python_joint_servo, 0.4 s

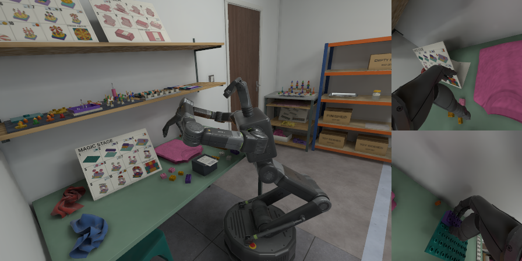R joints 73 62 -41 94 37 -105 52, 541 -508 88, -16 -15 -97, 70 -72 -1, 26, tips 15 25 124, 24 65 125, 6 65 125, -10 41 59, -21 40 54. L joints 117 13 -76 92 69 -98 74, 547 -21 219, 0 0 -100, -100 0 0, 96, tips 15 12 123, 21 -106 124, 4 -106 125, -13 -107 122, -28 -104 102. Torso joints 151. Base. Camera 277 1117 648, 10 -93 -34, -99 -8 -9
right.servo_j([1.279, 1.086, -0.723, 1.642, 0.650, -1.836, 0.900])
right.gripper.move(0.026)
right.move_thumb(0.015, 0.025, 0.124)
right.move_index(0.024, 0.065, 0.125)
right.move_middle(0.006, 0.065, 0.125)
right.move_ring(-0.010, 0.041, 0.059)
right.move_little(-0.021, 0.040, 0.054)
left.servo_j([2.047, 0.230, -1.331, 1.597, 1.197, -1.718, 1.294])
left.gripper.move(0.096)
left.move_thumb(0.015, 0.012, 0.123)
left.move_index(0.021, -0.106, 0.124)
left.move_middle(0.004, -0.106, 0.125)
left.move_ring(-0.013, -0.107, 0.122)
left.move_little(-0.028, -0.104, 0.102)
torso.move(0.151)
base.move(0.000, 0.000, 0.000)

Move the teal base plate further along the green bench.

right.servo_j([1.322, 1.068, -0.720, 1.611, 0.638, -1.868, 0.878])
right.gripper.move(0.011)
right.move_thumb(0.018, 0.057, 0.112)
right.move_index(0.022, 0.049, 0.119)
right.move_middle(0.005, 0.049, 0.118)
right.move_ring(-0.011, 0.042, 0.056)
right.move_little(-0.021, 0.041, 0.051)
